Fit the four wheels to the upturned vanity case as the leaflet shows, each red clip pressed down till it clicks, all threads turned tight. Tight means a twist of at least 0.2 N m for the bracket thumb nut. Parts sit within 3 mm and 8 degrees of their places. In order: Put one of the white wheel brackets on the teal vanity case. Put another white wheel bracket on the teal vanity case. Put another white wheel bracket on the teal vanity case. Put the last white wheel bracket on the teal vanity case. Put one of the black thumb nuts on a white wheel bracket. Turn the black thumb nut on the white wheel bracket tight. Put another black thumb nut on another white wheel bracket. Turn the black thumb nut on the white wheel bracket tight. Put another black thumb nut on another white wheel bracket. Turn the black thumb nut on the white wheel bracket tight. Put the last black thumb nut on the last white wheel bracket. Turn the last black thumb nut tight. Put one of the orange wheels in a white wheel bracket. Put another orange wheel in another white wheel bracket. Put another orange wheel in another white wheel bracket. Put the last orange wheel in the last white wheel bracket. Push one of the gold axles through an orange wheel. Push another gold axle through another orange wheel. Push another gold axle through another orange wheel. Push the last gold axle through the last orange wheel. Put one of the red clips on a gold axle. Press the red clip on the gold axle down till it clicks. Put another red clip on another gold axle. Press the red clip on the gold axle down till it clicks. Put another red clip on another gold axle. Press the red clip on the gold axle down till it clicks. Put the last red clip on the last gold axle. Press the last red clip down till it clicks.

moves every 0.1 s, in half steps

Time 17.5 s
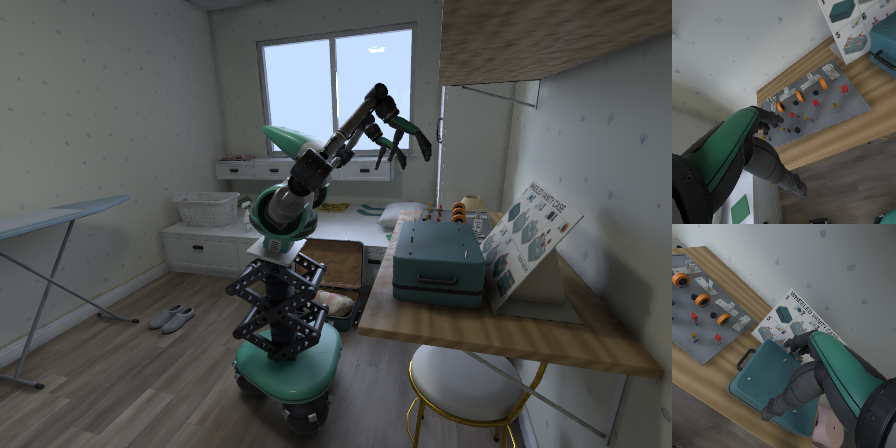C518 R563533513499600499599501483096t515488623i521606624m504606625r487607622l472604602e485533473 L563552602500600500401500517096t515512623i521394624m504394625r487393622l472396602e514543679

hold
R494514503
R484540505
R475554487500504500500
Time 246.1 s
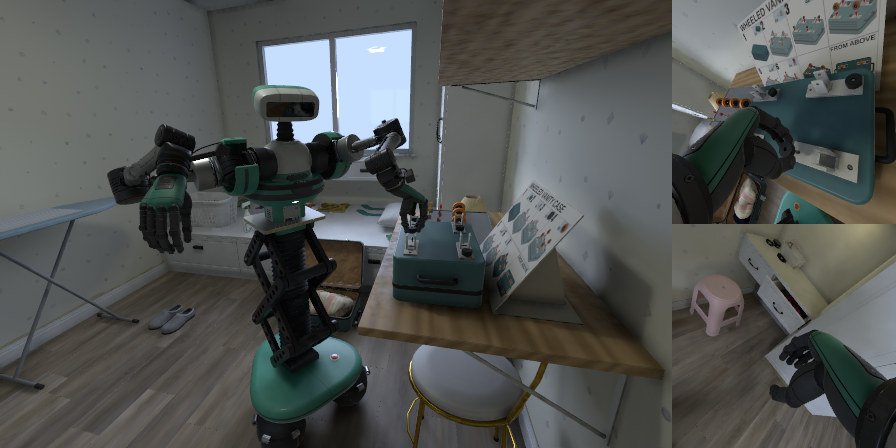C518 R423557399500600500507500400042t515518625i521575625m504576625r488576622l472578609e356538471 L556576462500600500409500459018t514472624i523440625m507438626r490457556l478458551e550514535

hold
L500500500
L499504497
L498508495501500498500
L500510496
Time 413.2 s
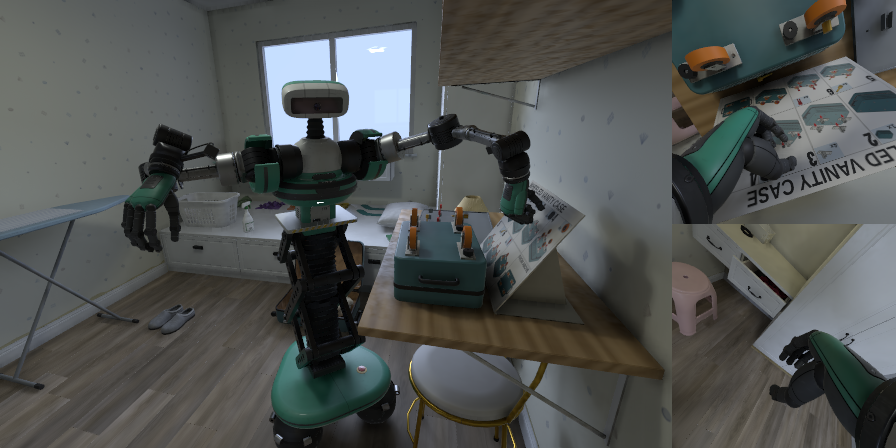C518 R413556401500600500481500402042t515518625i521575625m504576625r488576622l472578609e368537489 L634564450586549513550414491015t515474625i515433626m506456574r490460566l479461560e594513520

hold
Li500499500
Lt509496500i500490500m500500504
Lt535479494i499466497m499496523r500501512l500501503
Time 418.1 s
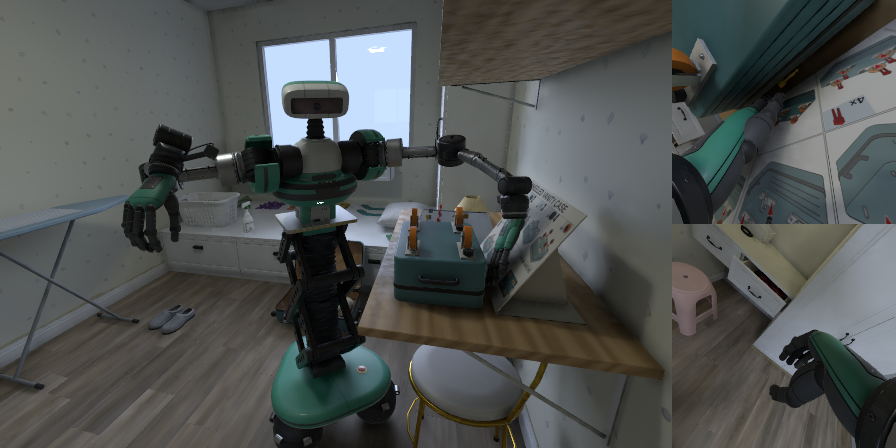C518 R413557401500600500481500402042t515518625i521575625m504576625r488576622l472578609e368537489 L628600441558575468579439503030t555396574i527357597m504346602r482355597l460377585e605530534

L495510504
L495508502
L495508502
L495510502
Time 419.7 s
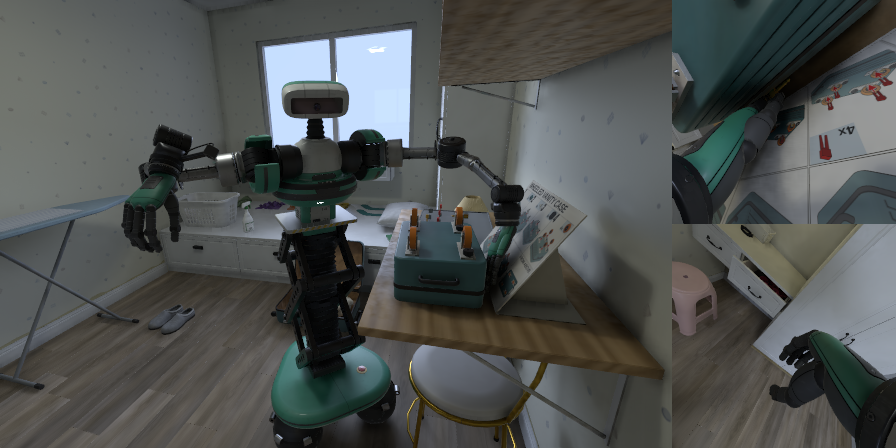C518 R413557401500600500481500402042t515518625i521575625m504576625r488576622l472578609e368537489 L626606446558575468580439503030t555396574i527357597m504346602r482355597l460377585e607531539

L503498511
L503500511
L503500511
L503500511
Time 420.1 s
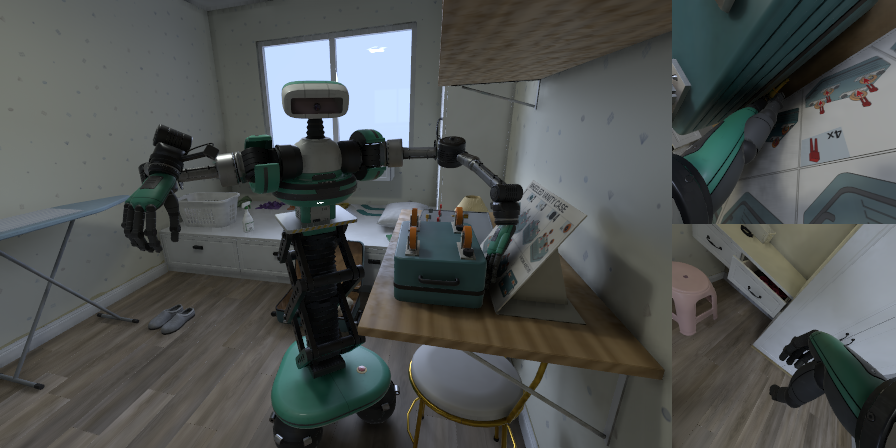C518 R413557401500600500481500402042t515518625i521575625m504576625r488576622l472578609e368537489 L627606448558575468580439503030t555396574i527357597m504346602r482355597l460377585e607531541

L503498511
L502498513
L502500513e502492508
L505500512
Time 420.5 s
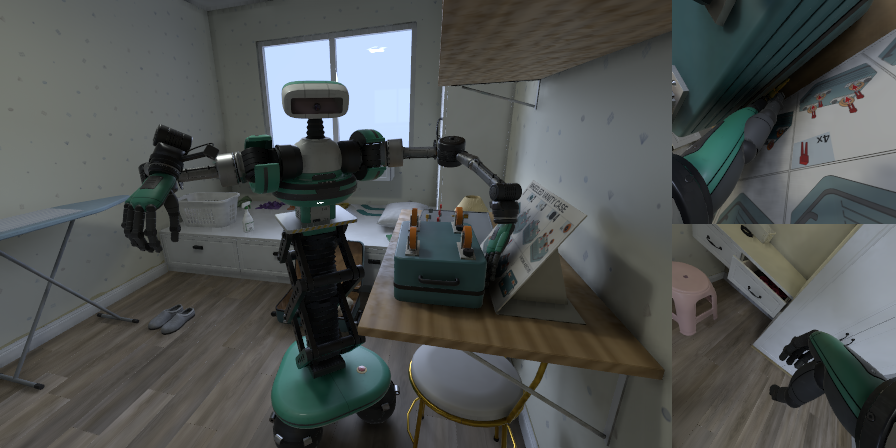C518 R413557401500600500481500402042t515518625i521575625m504576625r488576622l472578609e368537489 L628606451558575468580440503030t555396574i527357597m504346602r482355597l460377585e608531543

L503498511
L503500511
L503500511
L503498511
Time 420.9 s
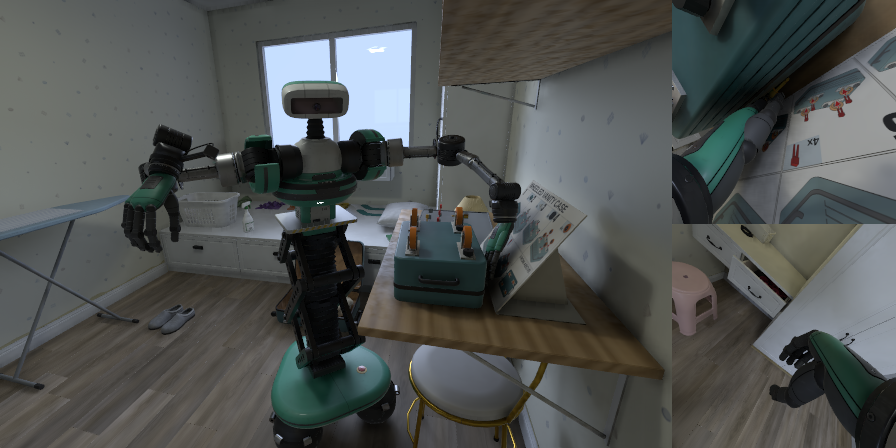C518 R413557401500600500481500402042t515518625i521575625m504576625r488576622l472578609e368537489 L628606453558575468580440503030t555396574i527357597m504346602r482355597l460377585e608530545

L503498511
L503500511
L503500511
L505498512
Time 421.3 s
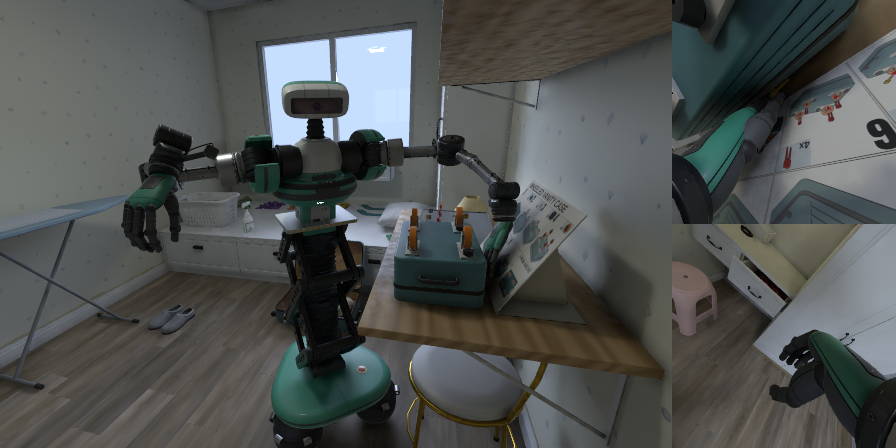C518 R413557401500600500481500402042t515518625i521575625m504576625r488576622l472578609e368537489 L629606456558575468580440503030t555396574i527357597m504346602r482355597l460377585e609531548

L503498511
L503500511
L503500511
L503500511
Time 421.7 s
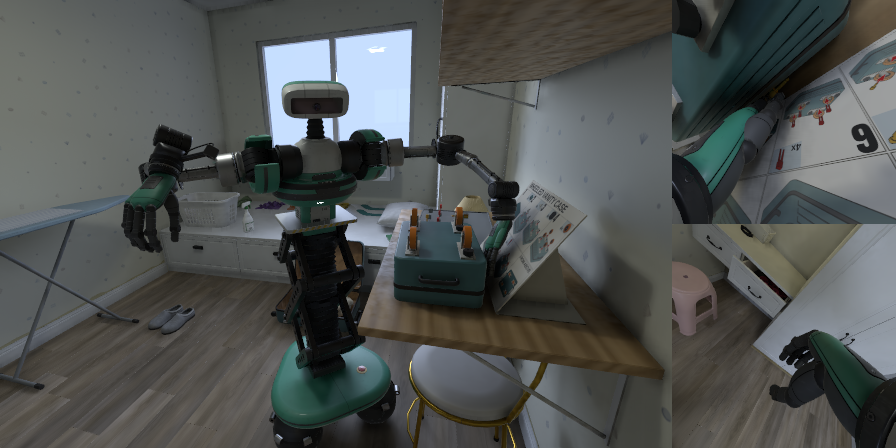C518 R413557401500600500481500402042t515518625i521575625m504576625r488576622l472578609e368537489 L630606458558575468580440503030t555396574i527357597m504346602r482355597l460377585e609531550

L503498511
L503498511
L503500511
L502500513
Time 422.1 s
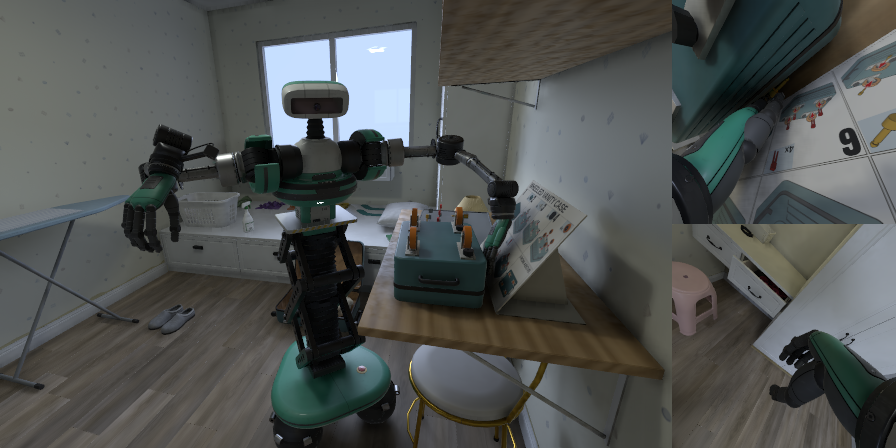C518 R413557401500600500481500402042t515518625i521575625m504576625r488576622l472578609e368537489 L630606460558575468580440503030t555396574i527357597m504346602r482355597l460377585e610531552

L502500513
L505498512499500497500
L505498512
L503500511500500500500
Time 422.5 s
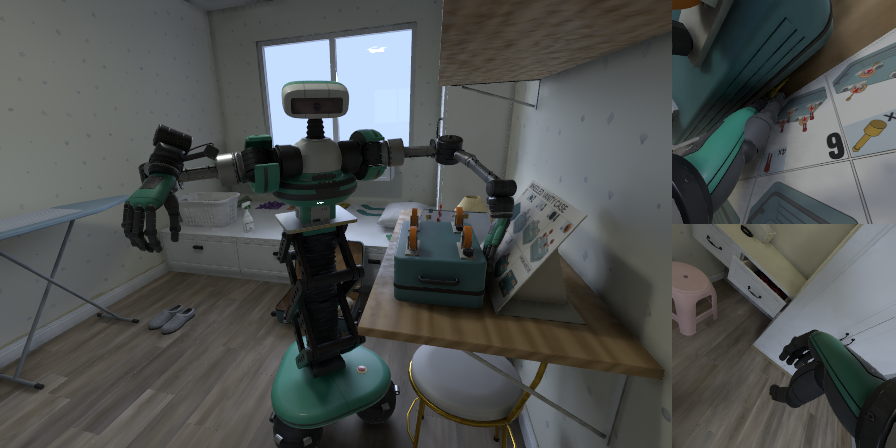C518 R413557401500600500481500402042t515518625i521575625m504576625r488576622l472578609e368537489 L631606463559574467579439503030t555396574i527357597m504346602r482355597l460377585e610531555

L503500511
L503500511
L503500511
L503500511
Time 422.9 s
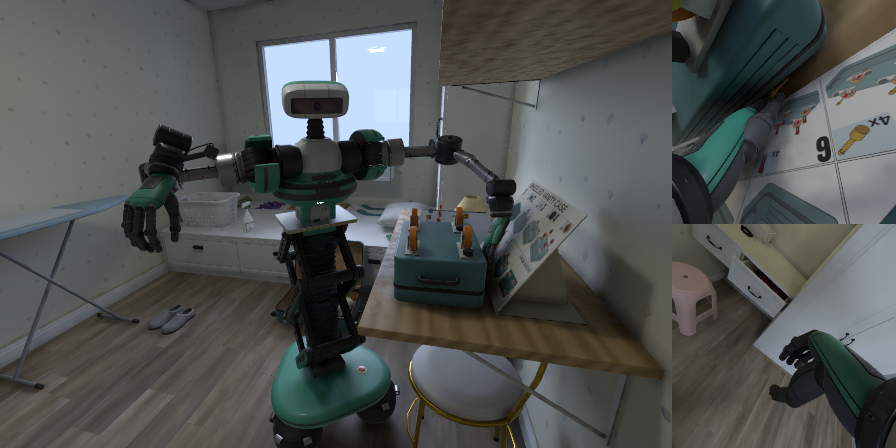C518 R413557401500600500481500402042t515518625i521575625m504576625r488576622l472578609e368537489 L632606465558574467579439503030t555396574i527357597m504346602r482355597l460377585e610531557

L503498511
L503498511
L503500511
L503500511
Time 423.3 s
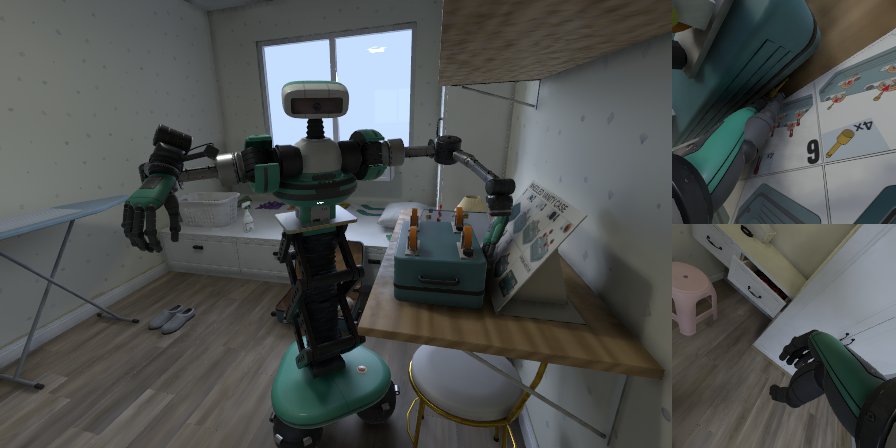C518 R413557401500600500481500402042t515518625i521575625m504576625r488576622l472578609e368537489 L633606468558574467579439503030t555396574i527357597m504346602r482355597l460377585e610531560

L502500513
L502498513
L503498511
L504500509
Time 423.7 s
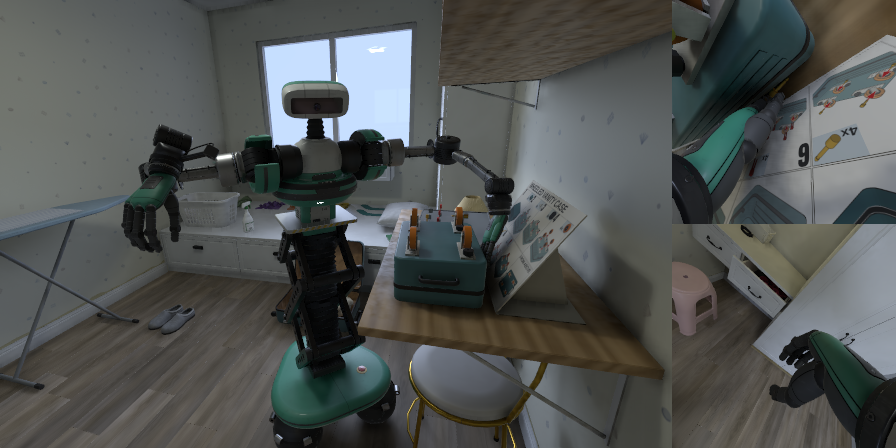C518 R413557401500600500481500402042t515518625i521575625m504576625r488576622l472578609e368537489 L633606470558574467579439503030t555396574i527357597m504346602r482355597l460377585e610532562

L503500511
L503500511
L503498511
L503498511
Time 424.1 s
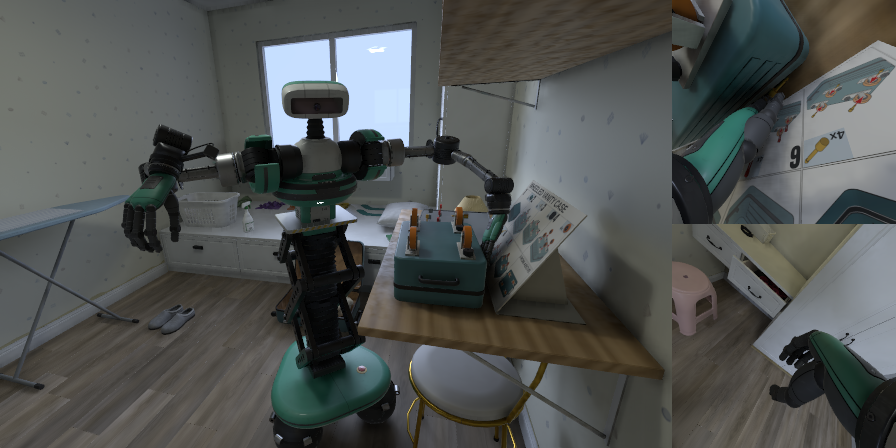C518 R413557401500600500481500402042t515518625i521575625m504576625r488576622l472578609e368537489 L634606472558575468579439503030t555396574i527357597m504346602r482355597l460377585e610532564

L505500512
L505500512
L503500511
L503498511
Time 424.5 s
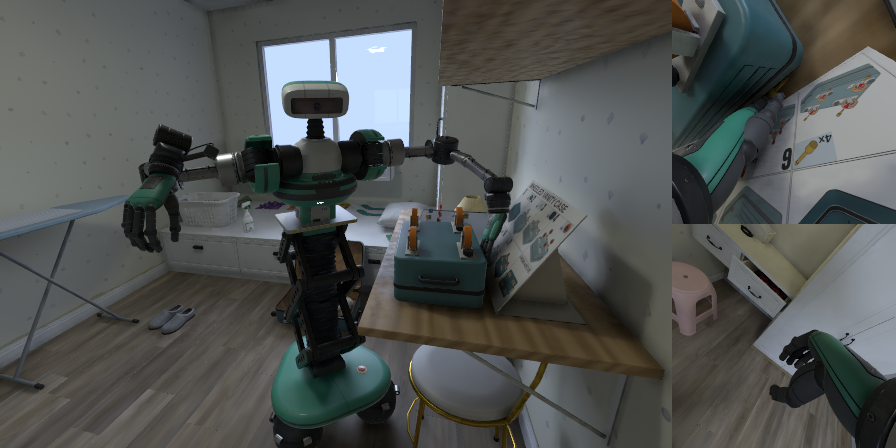C518 R413557401500600500481500402042t515518625i521575625m504576625r488576622l472578609e368537489 L635606475558574467579439503030t555396574i527357597m504346602r482355597l460377585e610532567

L503498511
L503500511
L503500511
L502500513
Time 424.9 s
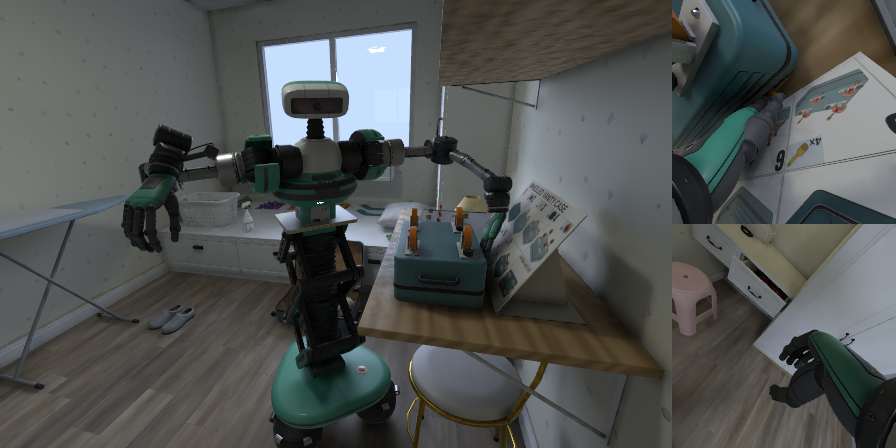C518 R413557401500600500481500402042t515518625i521575625m504576625r488576622l472578609e368537489 L635606477558574467579439503030t555396574i527357597m504346602r482355597l460377585e610532569

L502498513
L503498511
L503500511
L503500511
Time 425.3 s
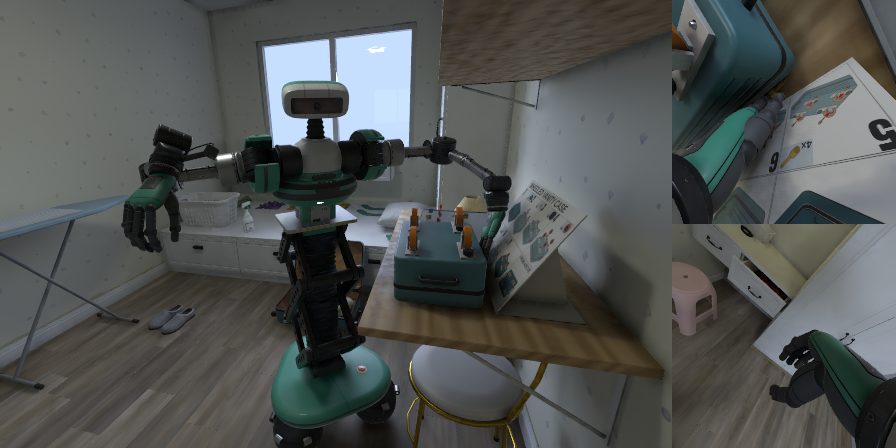C518 R413557401500600500481500402042t515518625i521575625m504576625r488576622l472578609e368537489 L636606480558575467579439503030t555396574i527357597m504346602r482355597l460377585e609533571

L503500511
L503500511
L503500511
L503498511
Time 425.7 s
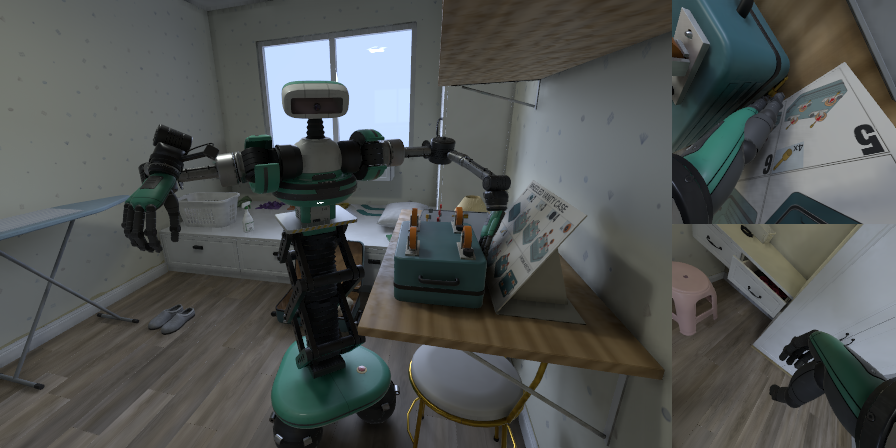C518 R413557401500600500481500402042t515518625i521575625m504576625r488576622l472578609e368537489 L637606482558575467579439503030t555396574i527357597m504346602r482355597l460377585e609533573

L503498511
L503500511
L503500511
L502500513
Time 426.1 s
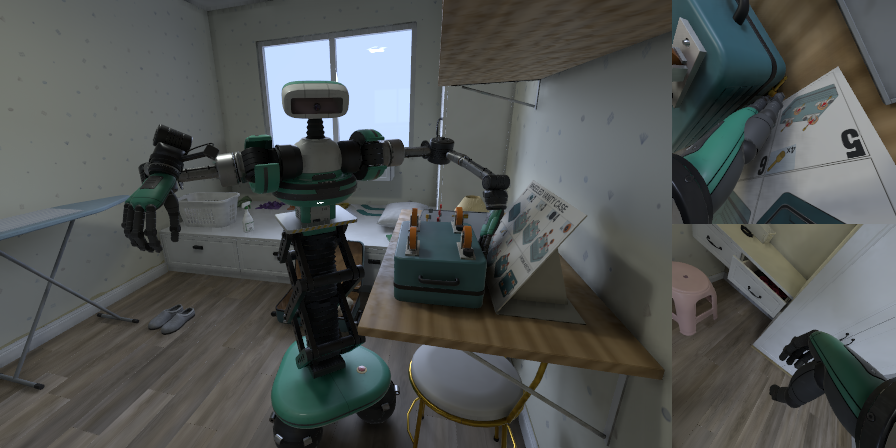C518 R413557401500600500481500402042t515518625i521575625m504576625r488576622l472578609e368537489 L637606484558575468579439503030t555396574i527357597m504346602r482355597l460377585e609533576

L502500513
L505500512
L503498511
L503498511
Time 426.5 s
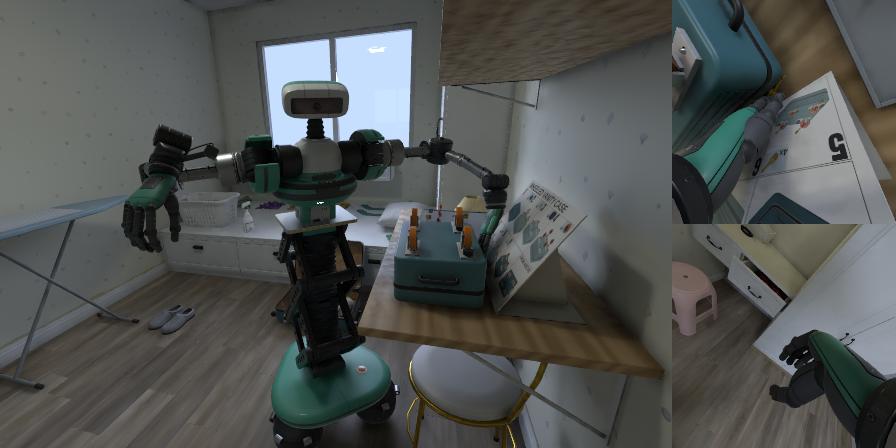C518 R413557401500600500481500402042t515518625i521575625m504576625r488576622l472578609e368537489 L638606487558575467580439503030t555396574i527357597m504346602r482355597l460377585e608534578

L503500511
L505500512
L503500511
L502500508
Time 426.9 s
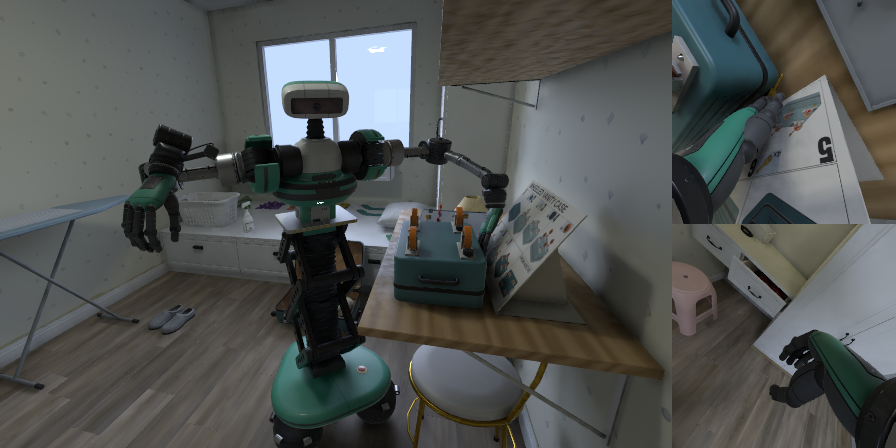C518 R413557401500600500481500402042t515518625i521575625m504576625r488576622l472578609e368537489 L639606489558575467580439503030t555396574i527357597m504346602r482355597l460377585e608534580

hold
hold
hold
hold
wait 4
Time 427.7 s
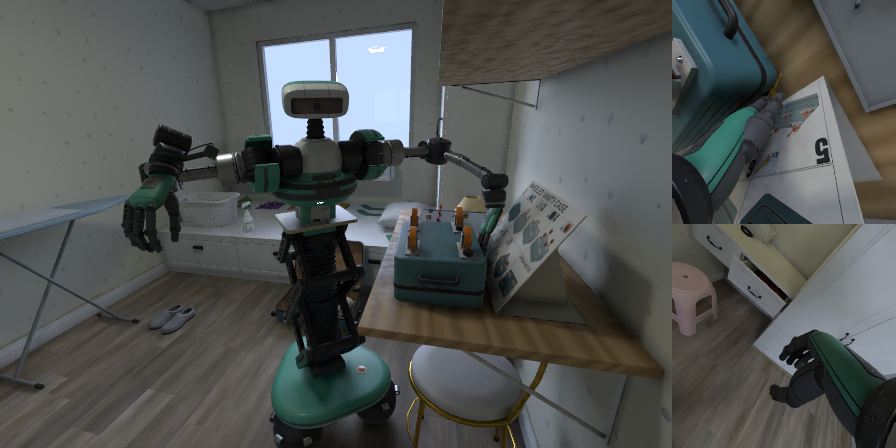C518 R413557401500600500481500402042t515518625i521575625m504576625r488576622l472578609e368537489 L639606490558575468580439503030t555396574i527357597m504346602r482355597l460377585e608534580

L501500503496498500500
L501502507485490503500
L500504509481490506500
L497506505492494507500
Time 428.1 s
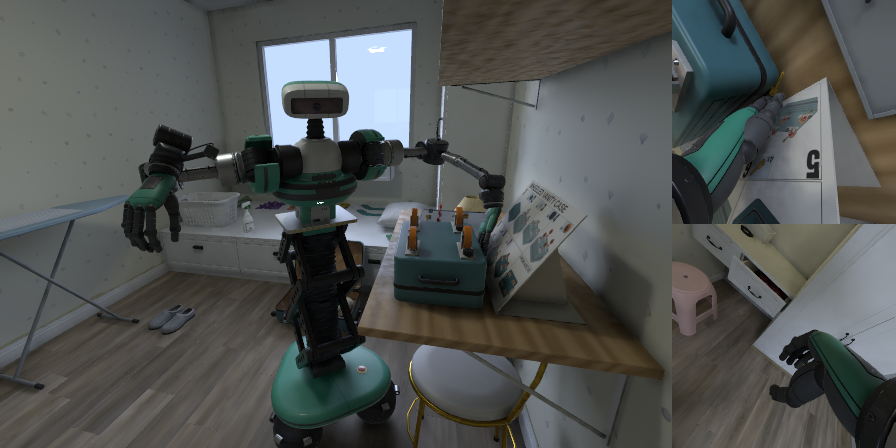C518 R413557401500600500481500402042t515518625i521575625m504576625r488576622l472578609e368537489 L639607491558573464581442513030t555396574i527357597m504346602r482355597l460377585e606535585

L494508499500498509500
L496510495501500510500
L498508499
L499502506501500503500
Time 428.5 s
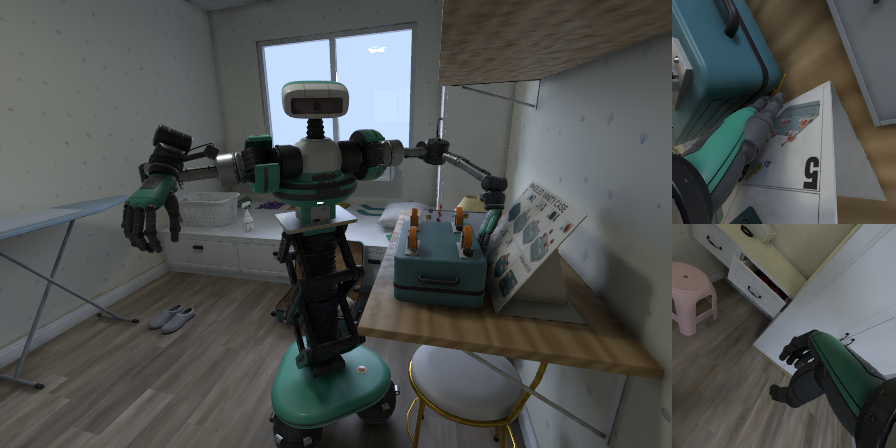C518 R413557401500600500481500402042t515518625i521575625m504576625r488576622l472578609e368537489 L638609490554576465584447513030t555396574i527357597m504346602r482355597l460377585e607535583

L500500512
L502500513
L502500513
L503500511502500501500
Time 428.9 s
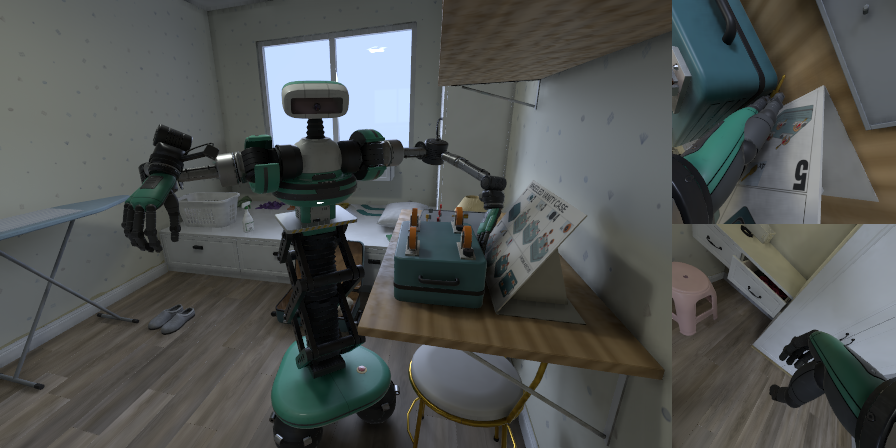C518 R413557401500600500481500402042t515518625i521575625m504576625r488576622l472578609e368537489 L638609493554576465584447513030t555396574i527357597m504346602r482355597l460377585e606535585

L501502510504498502500
L501502510503496504500
L503502511503496504500
L503502511504496502500
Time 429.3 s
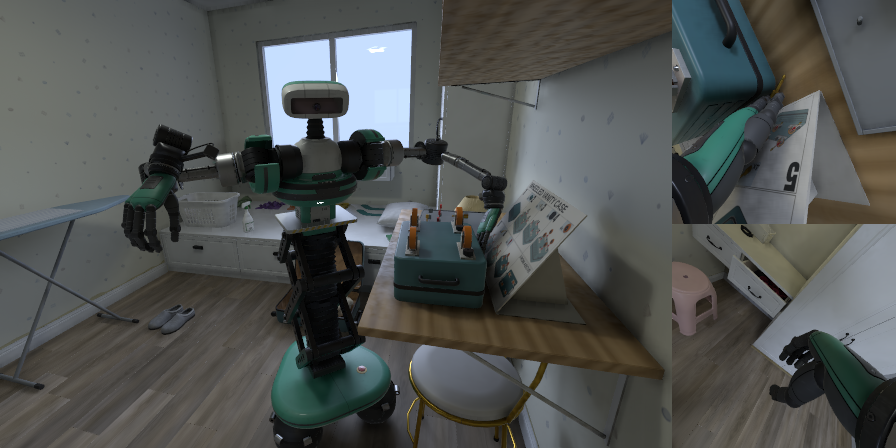C518 R413557401500600500481500402042t515518625i521575625m504576625r488576622l472578609e368537489 L639609496553579468585449514030t555396574i527357597m504346602r482355597l460377585e606535586

L503502511504496502500
L501502510503496504500
L501502510503496504500
L503502511504494502500
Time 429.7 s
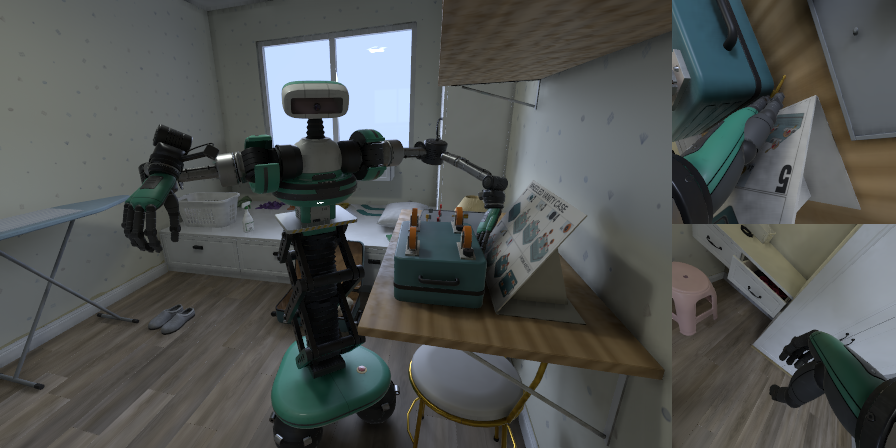C518 R413557401500600500481500402042t515518625i521575625m504576625r488576622l472578609e368537489 L639610498552580471585450515030t555396574i527357597m504346602r482355597l460377585e606535586

L504502509504494502500
L503502511503496504500
L503500511
L503500511
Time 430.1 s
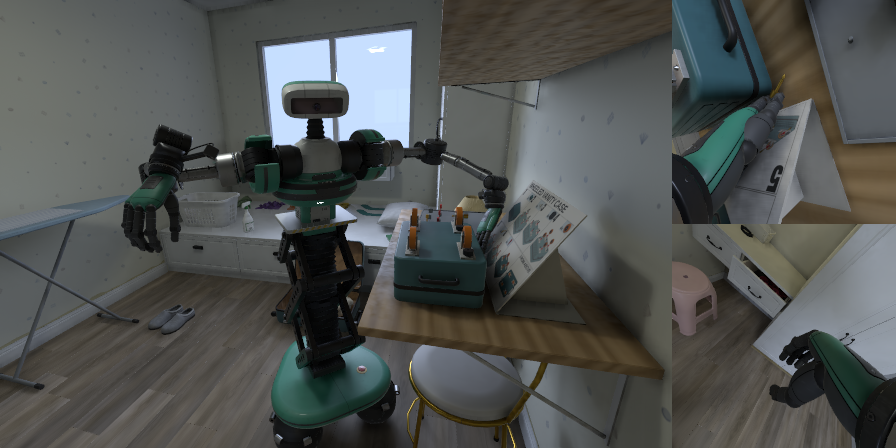C518 R413557401500600500481500402042t515518625i521575625m504576625r488576622l472578609e368537489 L640610500551582474586451517030t555396574i527357597m504346601r482355597l460377585e605535587

L500500512
L500498512
L503498511
L503500511
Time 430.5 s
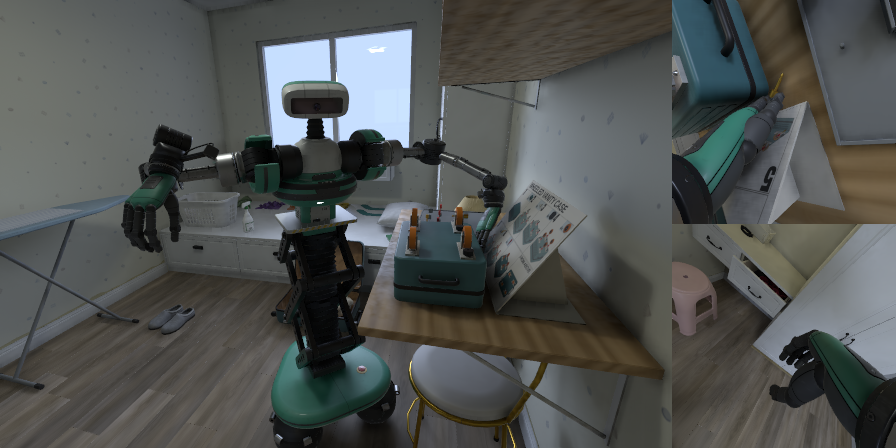C518 R413557401500600500481500402042t515518625i521575625m504576625r488576622l472578609e368537489 L640610503551582474586451517030t555396574i527357597m504346601r482355597l460377585e604535589

L503500511
L502500508
L500500504
hold
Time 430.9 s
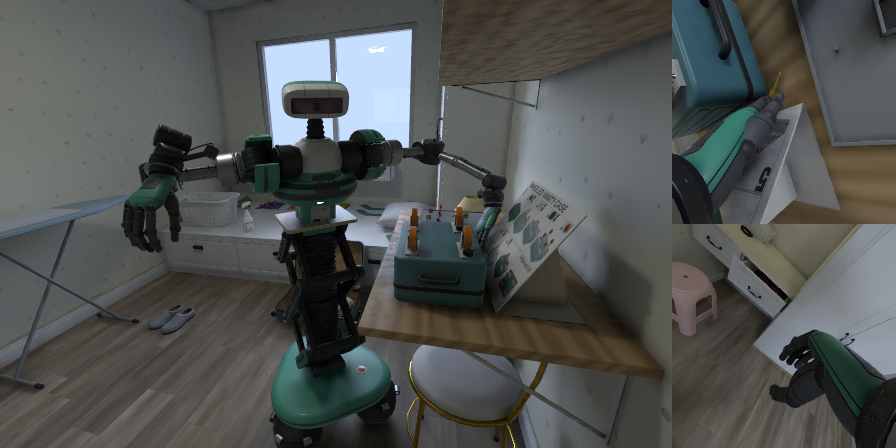C518 R413557401500600500481500402042t515518625i521575625m504576625r488576622l472578609e368537489 L641610504551582474586451517030t555396574i527357597m504346601r482355597l460377585e604535590

hold
hold
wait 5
L501500503502496501500
L502502505500492504500
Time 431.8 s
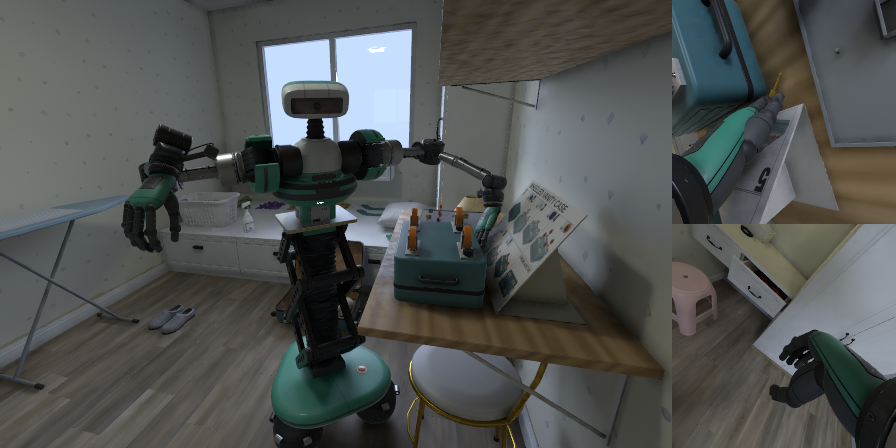C518 R413557401500600500481500402042t515518625i521575625m504576625r488576622l472578609e368537489 L641611505551582475586452518030t555396574i527357597m504346601r482355597l460377585e604535590

L501504507496488507500
L501506510496486507500
L501504510498486508500
L500504509498488508500e494506506
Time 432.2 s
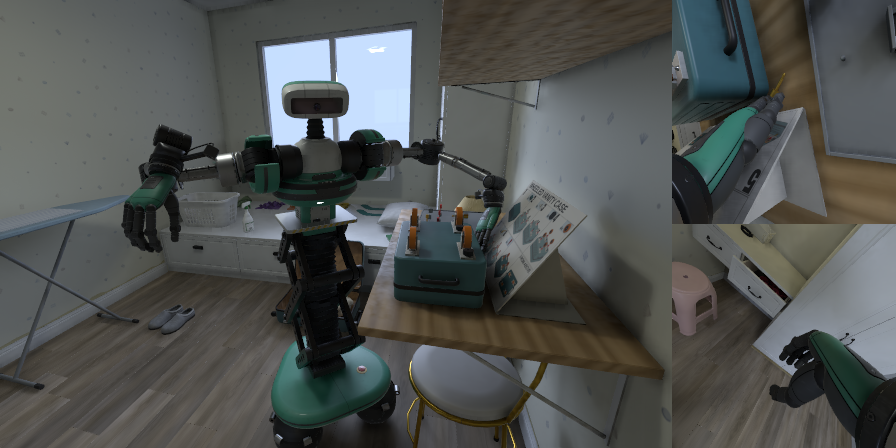C518 R413557401500600500481500402042t515518625i521575625m504576625r488576622l472578609e368537489 L641612507549585478586458528030t555396574i527357597m504346601r482355597l460377585e603536592

L499504511498488504500e492512511
L499502511497490501500e490510518
L496500511496490500500e492502519
L496500511496490500500e489502519
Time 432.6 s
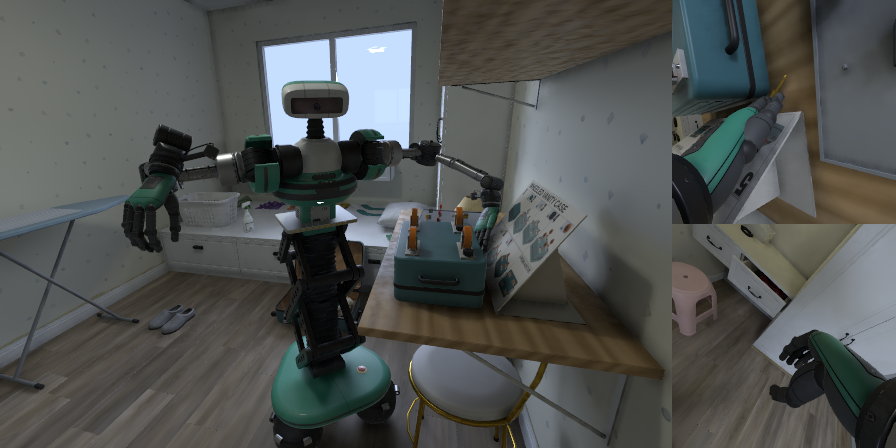C518 R413557401500600500481500402042t515518625i521575625m504576625r488576622l472578609e368537489 L640612509550585480584459536030t555396574i527357597m504346601r482355597l460377585e602537595

L496500511496492500500
L497500510496492500500
L497500510496490500500
L496500511496492500500
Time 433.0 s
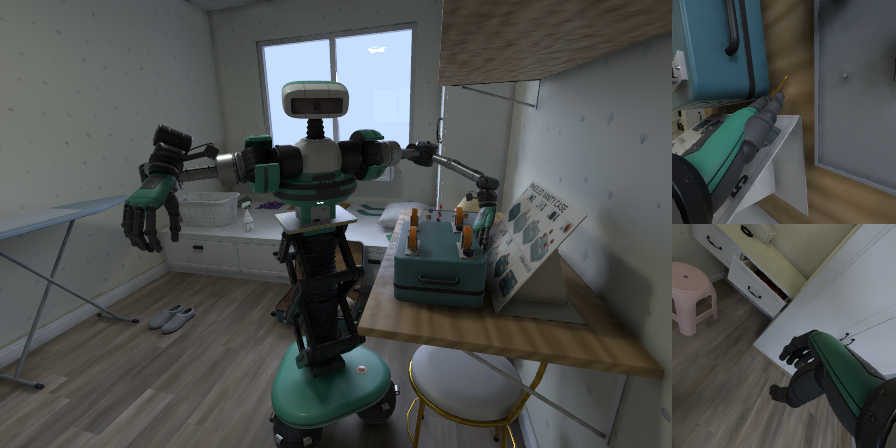C518 R413557401500600500481500402042t515518625i521575625m504576625r488576622l472578609e368537489 L640612511551584481582460542030t555396574i527357597m504346601r482355597l460377585e599538599

L498500512496492500500
L499500511
L500500512
L502500513
